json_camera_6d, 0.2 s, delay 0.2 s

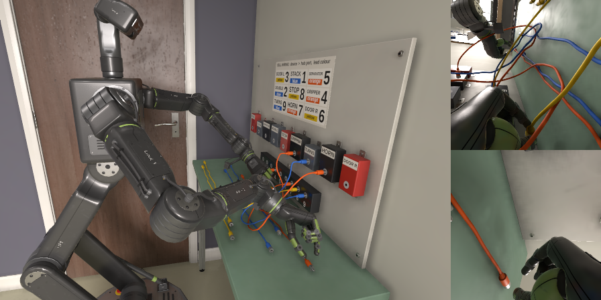R 229 277 673, 20 88 -44, 98 -13 18, 11, tips 15 28 124, 15 65 125, 6 43 75, -10 40 66, -22 39 59. L 186 157 1059, 65 74 17, -3 -20 98, 2, tips 15 -34 124, 16 -58 126, 7 -45 63, -10 -42 57, -22 -42 51. Base. Camera 497, 2 -96 -29
{"right": {"position": [0.229, 0.277, 0.673], "rotation": [-0.102, 0.463, 0.881, 0.975, -0.128, 0.181], "gripper": 0.011, "thumb": [0.015, 0.028, 0.124], "index": [0.015, 0.065, 0.125], "middle": [0.006, 0.043, 0.075], "ring": [-0.010, 0.040, 0.066], "little": [-0.022, 0.039, 0.059]}, "left": {"position": [0.186, 0.157, 1.059], "rotation": [-0.760, 0.642, 0.101, -0.034, -0.195, 0.980], "gripper": 0.002, "thumb": [0.015, -0.034, 0.124], "index": [0.016, -0.058, 0.126], "middle": [0.007, -0.045, 0.063], "ring": [-0.010, -0.042, 0.057], "little": [-0.022, -0.042, 0.051]}, "base": [0.000, 0.000, 0.000]}

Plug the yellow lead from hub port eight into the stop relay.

{"right": {"position": [0.229, 0.276, 0.673], "rotation": [-0.103, 0.463, 0.881, 0.975, -0.128, 0.181], "gripper": 0.011, "thumb": [0.015, 0.028, 0.124], "index": [0.015, 0.066, 0.125], "middle": [0.006, 0.043, 0.075], "ring": [-0.010, 0.040, 0.066], "little": [-0.021, 0.039, 0.059]}, "left": {"position": [0.172, 0.073, 1.027], "rotation": [-0.729, 0.682, 0.064, -0.152, -0.253, 0.955], "gripper": 0.000, "thumb": [0.016, -0.048, 0.120], "index": [0.018, -0.044, 0.121], "middle": [0.007, -0.045, 0.063], "ring": [-0.010, -0.043, 0.056], "little": [-0.022, -0.041, 0.052]}, "base": [0.000, 0.000, 0.000]}
